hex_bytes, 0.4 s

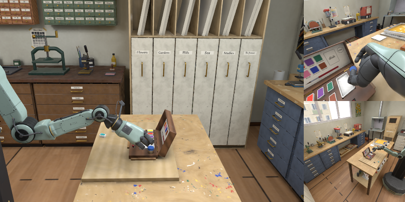R -14 610 1071, 50 73 46, 68 0 -73, 17, tips 22 31 129, 23 81 131, 8 52 89, -13 49 79. Base. Camera 713, 0 35 94, 100 -1 0

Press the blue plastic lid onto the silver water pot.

8346514727F87E67F9C158007918207EC8718148007FF80C8007FD80F800800800
